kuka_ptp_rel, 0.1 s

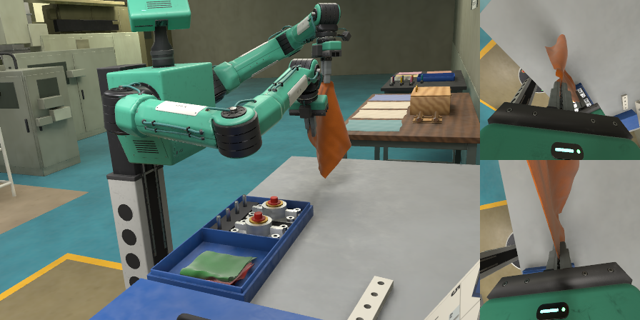R joints 85 15 -73 101 90 -85 -5, 517 91 230, -1 35 -94, 100 0 -1, 2. L joints 122 51 -98 104 -63 98 -79, 528 247 375, -1 -9 -100, 71 -70 6, 3. Torso joints 678. Base. Camera 871 -1184 526, -42 87 -27, 91 41 -7

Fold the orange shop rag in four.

R: PTP_REL {A1 1.12, A2 -0.33, A3 -0.43, A4 -0.47, A5 0.47, A6 -1.90, A7 0.27}
R: GRIP(2.7)
L: PTP_REL {A1 -0.31, A2 0.81, A3 -0.06, A4 0.25, A5 0.38, A6 -0.90, A7 2.79}
L: GRIP(5.9)
